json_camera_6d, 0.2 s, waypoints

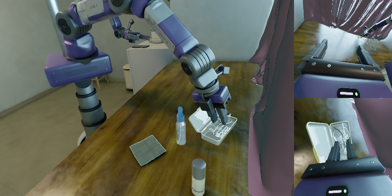R 239 68 566, 47 75 47, 66 6 -75, 24. L -27 -390 1119, 75 37 -55, -65 25 -72, 94. Camera 1164, -11 -88 -45
{"right": {"position": [0.239, 0.068, 0.566], "rotation": [0.586, -0.664, 0.465, 0.659, 0.057, -0.750], "gripper": 0.024}, "left": {"position": [-0.027, -0.390, 1.119], "rotation": [0.128, -0.896, -0.424, -0.652, 0.246, -0.717], "gripper": 0.094}}

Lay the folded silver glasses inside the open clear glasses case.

{"right": {"position": [0.241, 0.079, 0.571], "rotation": [0.585, -0.664, 0.466, 0.660, 0.055, -0.750], "gripper": 0.022}, "left": {"position": [-0.027, -0.390, 1.119], "rotation": [0.128, -0.896, -0.425, -0.652, 0.246, -0.717], "gripper": 0.094}}
